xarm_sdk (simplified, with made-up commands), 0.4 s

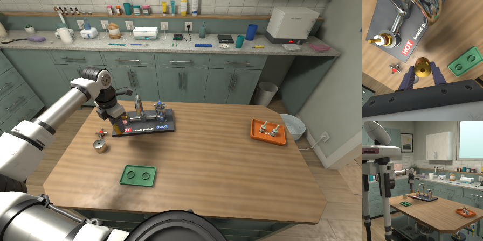R 714 220 972, 0 -1 -100, -65 -76 0, 39. Base. Head -4 46. Camera 251 -6 1460, 70 -5 -72, -8 -100 0
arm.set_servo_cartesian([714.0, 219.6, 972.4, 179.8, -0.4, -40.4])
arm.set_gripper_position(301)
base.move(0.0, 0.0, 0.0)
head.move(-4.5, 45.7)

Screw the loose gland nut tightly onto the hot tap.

arm.set_servo_cartesian([802.8, 227.4, 1018.1, 180.1, -0.4, -33.4])
arm.set_gripper_position(224)
